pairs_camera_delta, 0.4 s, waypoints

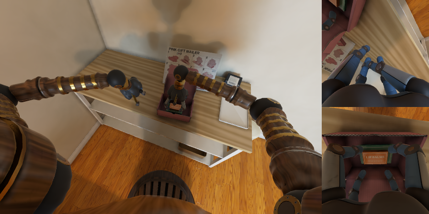R 108 -22 905, 0 57 82, -50 -71 49, 101, tips 0 -61 179, 62 0 179, 0 60 179, -61 0 179. L -150 -96 845, 18 11 98, -30 95 -5, 0, tips 0 -28 160, 32 -5 189, -1 -36 190, -25 -4 188. Base. Head 8 55. Camera 1608, 0 -57 -82

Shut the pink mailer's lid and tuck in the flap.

R: position x=+0 y=-10 z=-66 rotation rx=+0.0 ry=+0.1 rz=+0.4 grip=-1 thumb thumb_x=+0 thumb_y=+0 thumb_z=+0 index index_x=-1 index_y=+0 index_z=+0 middle middle_x=+0 middle_y=+0 middle_z=+0 ring ring_x=+0 ring_y=+0 ring_z=+0 | L: position x=+40 y=-92 z=-9 rotation rx=-10.9 ry=-4.3 rz=+0.3 thumb thumb_x=+0 thumb_y=-1 thumb_z=-1 index index_x=+0 index_y=+0 index_z=+0 middle middle_x=+0 middle_y=+2 middle_z=+0 ring ring_x=-8 ring_y=+0 ring_z=+1 | base forward=+0 left=+0 turn_left=+0.0 | head pan=+0.2 tilt=+0.0
